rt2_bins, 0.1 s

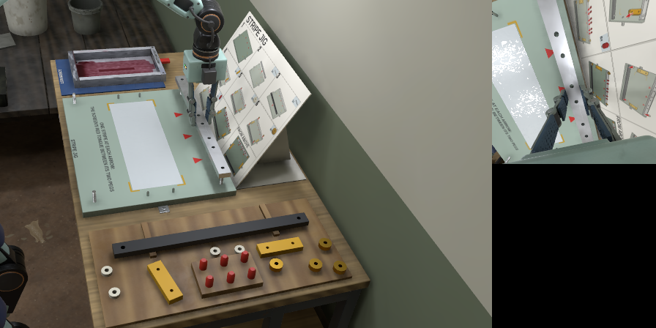R 619 157 78, 0 0 -100, 100 0 0, 29. Base. Camera 241 -1023 943, 32 71 -63, 94 -32 12

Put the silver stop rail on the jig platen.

0 128 128 127 128 128 128 255 128 128 128
